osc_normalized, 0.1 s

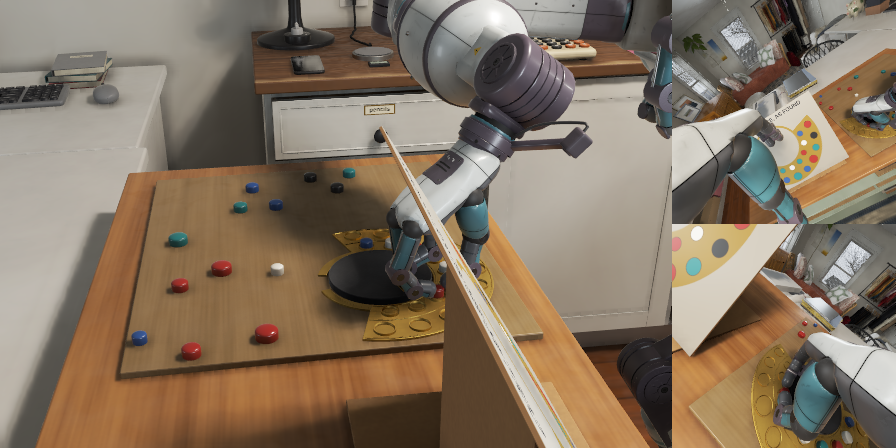R 654 239 20, 0 0 -100, 97 26 0, 2, tips 24 40 134, 27 70 136, 9 56 79. L 508 527 321, 0 0 -100, -100 0 0, 119, tips 21 14 152, 30 -130 154, 6 -130 154. Base. Camera 858 1009 479, -11 -90 -43, -99 13 -2

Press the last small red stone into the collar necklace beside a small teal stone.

[0.002, -0.001, -0.032, 0.000, 0.000, 0.000, 1.00, 0.000, 0.000, 0.000, 0.000, 0.000, 0.000, 0.000, 0.000, 0.000, 0.000, 0.000, 0.000, 0.000, 0.000, 0.000, -1.00, 0.000, 0.000, 0.000, 0.000, 0.000, 0.000, 0.000, 0.000, 0.000, 0.000, 0.000, 0.000]
